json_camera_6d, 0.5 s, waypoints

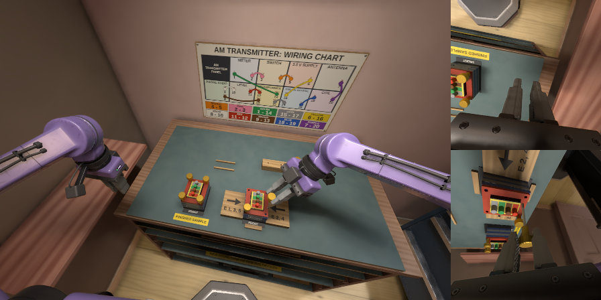R 145 136 525, -56 65 51, 26 72 -64, 23. L -310 109 524, 0 67 74, -98 -14 13, 17. Base. Head 5 48. Camera 664, 0 -67 -74
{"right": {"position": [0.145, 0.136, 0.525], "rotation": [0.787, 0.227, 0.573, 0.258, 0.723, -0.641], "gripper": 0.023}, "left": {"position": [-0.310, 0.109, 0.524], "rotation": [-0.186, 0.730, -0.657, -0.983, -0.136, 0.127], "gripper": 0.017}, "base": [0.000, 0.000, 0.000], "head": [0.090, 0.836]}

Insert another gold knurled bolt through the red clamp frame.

{"right": {"position": [0.143, 0.152, 0.530], "rotation": [0.773, 0.262, 0.578, 0.241, 0.722, -0.649], "gripper": 0.000}, "left": {"position": [-0.310, 0.109, 0.524], "rotation": [-0.186, 0.730, -0.658, -0.983, -0.135, 0.127], "gripper": 0.017}, "base": [0.000, 0.000, 0.000], "head": [0.089, 0.836]}
